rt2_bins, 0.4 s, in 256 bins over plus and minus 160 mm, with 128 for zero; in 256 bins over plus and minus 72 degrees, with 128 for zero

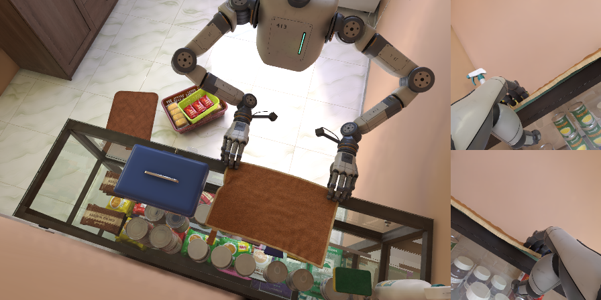R 536 -58 961, 82 5 -57, 57 2 82, 62, tips 15 9 124, 21 86 125, 4 86 125, -13 85 121, -28 87 109. L 551 258 963, 83 -5 -56, -56 2 -83, 61, tips 15 -9 124, 21 -85 125, 4 -85 125, -13 -85 122, -28 -87 109. Camera 911 46 1949, -38 -14 -91, -29 96 -3

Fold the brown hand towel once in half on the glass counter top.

0 124 128 129 128 128 128 101 128 128 128 128 127 128 128 127 128 128 128 128 128 128 128 118 128 126 128 128 128 94 128 128 128 128 128 128 128 128 128 128 128 128 128 128 128
